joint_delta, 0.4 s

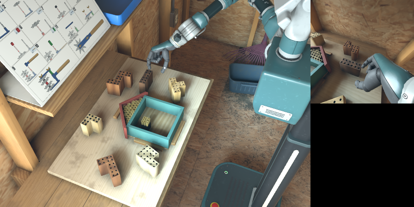R joints 103 53 -118 116 -127 34 -88, 541 -67 99, -1 47 -88, 100 4 1, 29, tips 15 17 124, 14 78 126, 6 44 74, -10 41 66, -21 39 60. Torso joints 667. Base. Camera 116 899 1077, 27 -60 -75, -92 -40 -1

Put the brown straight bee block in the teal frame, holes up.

R572453502484604526478501t500499500i501500499m500500499r500499499l501500499 T501 B500500500
